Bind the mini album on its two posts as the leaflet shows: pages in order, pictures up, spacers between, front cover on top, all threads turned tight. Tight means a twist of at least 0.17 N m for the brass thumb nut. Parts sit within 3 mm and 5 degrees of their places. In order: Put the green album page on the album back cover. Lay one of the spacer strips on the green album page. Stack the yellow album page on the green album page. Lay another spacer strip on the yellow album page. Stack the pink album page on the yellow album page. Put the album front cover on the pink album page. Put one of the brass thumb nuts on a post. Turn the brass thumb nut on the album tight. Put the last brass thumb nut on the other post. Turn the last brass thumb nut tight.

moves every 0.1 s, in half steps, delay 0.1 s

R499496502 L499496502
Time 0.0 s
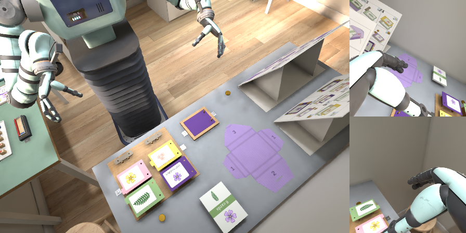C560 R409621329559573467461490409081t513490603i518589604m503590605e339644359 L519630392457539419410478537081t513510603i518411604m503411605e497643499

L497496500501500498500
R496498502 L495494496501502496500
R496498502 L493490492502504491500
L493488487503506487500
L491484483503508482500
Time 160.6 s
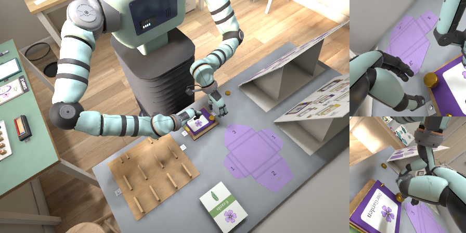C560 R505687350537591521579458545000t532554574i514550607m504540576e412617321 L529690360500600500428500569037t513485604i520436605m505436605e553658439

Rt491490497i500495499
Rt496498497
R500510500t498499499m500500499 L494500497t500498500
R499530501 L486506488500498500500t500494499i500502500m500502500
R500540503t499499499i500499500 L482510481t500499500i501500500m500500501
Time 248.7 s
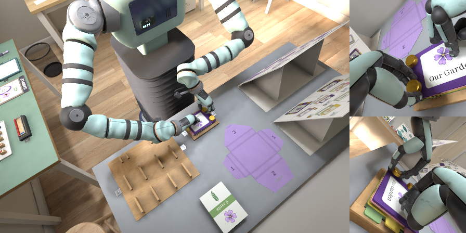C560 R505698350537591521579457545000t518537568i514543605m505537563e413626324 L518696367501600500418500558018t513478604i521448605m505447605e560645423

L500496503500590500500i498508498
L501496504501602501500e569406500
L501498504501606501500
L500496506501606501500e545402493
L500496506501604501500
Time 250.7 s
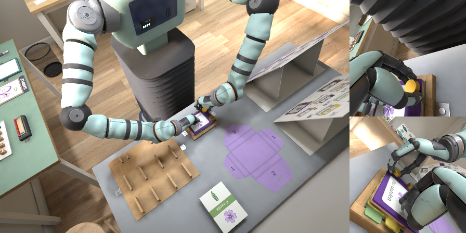C560 R505698350537591521579457545000t518537568i514543605m505537563e413626324 L518696368501600500598499479022t512479604i520446606m506443605e560593396

L500496500499396501500t501504500i500493499
L500496500499394501500i499497499m500498500
L499496501499394501500i500499500
L500498503499396501500i500501500m500501500
L501498504500394500500e529576547
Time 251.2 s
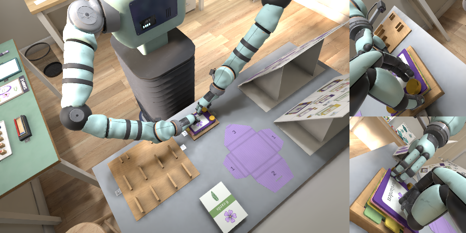C560 R505698350537591521579457545000t518537568i514542605m505537563e413626324 L517696367500600500572500569035t513484604i520437605m506437605e574596409

L503498503500394500500
L501498501497396500500e491588522
Ri499503500 L499498501499396499500
L499498501499394499500t500498500i500502500m500502500e458590499
Ri499504500 L500498503499396499500t500495500i500504500m500505500
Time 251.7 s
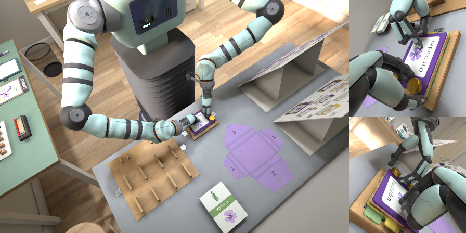C560 R505698350537591521579458545000t518537568i514542605m505537563e413626324 L518696367499600500483499598034t513484604i520438605m506437605e575618417

Ri499504500 L497498503499402499500i500504500
Ri499503500 L497498503500420497500t500496500i500504500m500505500e439596520
L500498503500442497500t500496500i500504500m500505500e443590532
L501500504500468497500t500496500i500504500m500505500
Lt500501500i500504500m500505500
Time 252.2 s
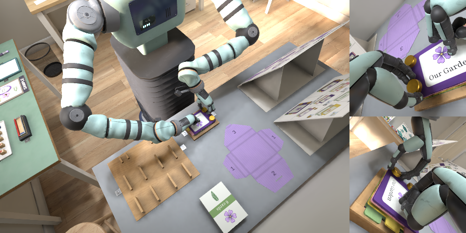C560 R505698350537591521579458545000t518537568i514543605m505537563e413626324 L518696367499600500417499556024t513480604i520443605m506444605e561642421

L500498503499498499500i500504500m500505500
Li500505500m500499500
Lt500496499i499501499m500501499
L499498501500504500500t501491498i499502499m499503498
L499498501500522500500t501490499e511500512
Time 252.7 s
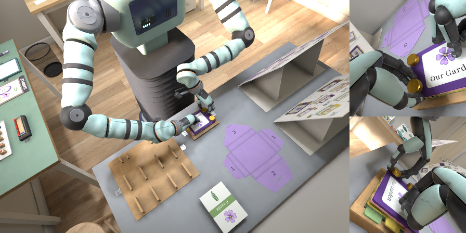C560 R505698350537591521579458545000t518537568i514542605m505537563e413626324 L518696367500600500414500552021t513480604i520447606m506446605e559644421

L500498500500544500500t500493499
L500498500500570500500t500493499i500504499m500503499
L500496500500590500500t500493498
L499496501501602501500t500492498m500504499e568408499
L499498501501604501500t500490498i499505499e560402496
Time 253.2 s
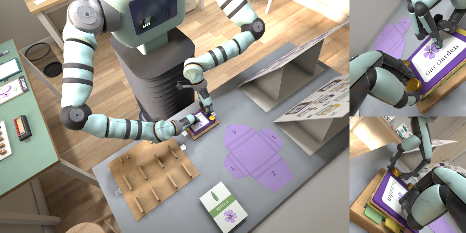C560 R505698350537591521579458545000t518537568i514542605m505537563e413626324 L518696367501600500450501587018t513478604i520446605m505448605e569634423

L499498501500604503500
Ri499504500 L500496503500604503500e529404484
L498496504501606501500
L497498503501606501500
L497498503501604501500
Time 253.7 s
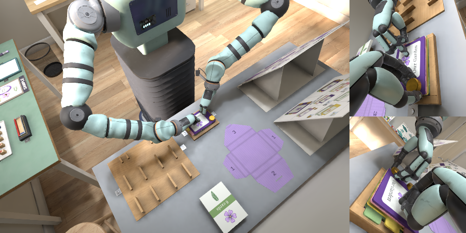C560 R505698350537591521579458545000t518537568i514542605m505537563e413626324 L517696367501600499545500589018t512477604i520446605m505447605e579609418

Ri499504500 L500496503501604501500
Ri499504500 L500496503503602500500e419440417
Ri499504500 L500496503503602500500
L501498504504602499500
L501498504503598500500t500493498i499504498e437512460
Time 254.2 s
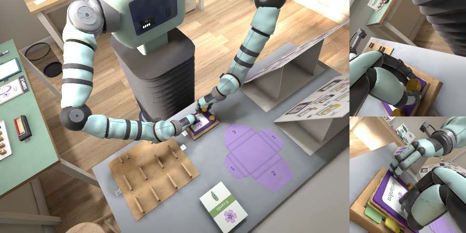C560 R505698350537590521579457545000t518537568i514543605m505537563e413626324 L517696367500600499599500511018t512477605i520446605m505447605e563590398

L501496504501578499500t500498499i500502499m500502499e464522479
L503498506501552499500t500501500i500499500m500499500e485524493
Ri500503500 L501498504501508499500t500502500e513518507
Ri500503500 L501498504500466500500t500502500i500498500m500498500e532504519
Ri500503500 L500498503500430500500t501503500i500497500m500498500
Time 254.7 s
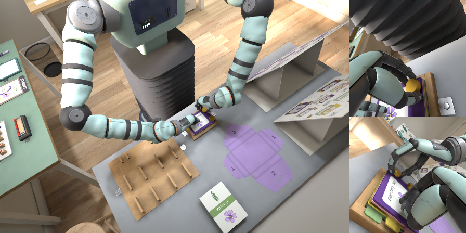C560 R505698350537590521579457545000t518537568i514543605m505537563e413626324 L517696367500600500590500456021t512478604i520445605m504446605e555594394

Ri500503500 L499496501500406500500t501505500i500494500m500494500
Ri499503500 L499496501499396501500i500494500m500492500
Ri499503500 L499496501499394501500m501493500
Ri499503500 L500496503499394501500m501497500
L500496503499392501500
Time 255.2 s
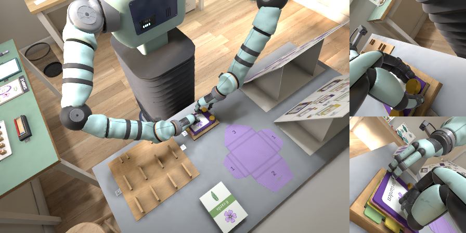C560 R505698350537591521579458545000t518537568i514543605m505537563e413626324 L517696367501600500594499535033t513483604i520439605m505438605e568593403

L501498501499392501500m500501500
L501498501500394500500
L501496504500394500500
L501496504500394500500e495588524
L503498503499394499500e476588509
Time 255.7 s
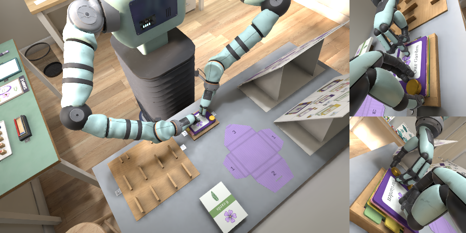C560 R505698350537591521579458545000t518537568i514542605m505537563e413626324 L517696367500600501523499597034t513484604i520438605m505438605e577608415

L500498503499394499500t500497500i500502500m500503500e459590500
L501496504499394499500t500495500i500505500m500505500
L501496504499400499500t500495500m500505500
L500498503500418497500t500496500i500505500m500505500e441594520
L498498504500442497500t500496500i500505500m500505500e444590531
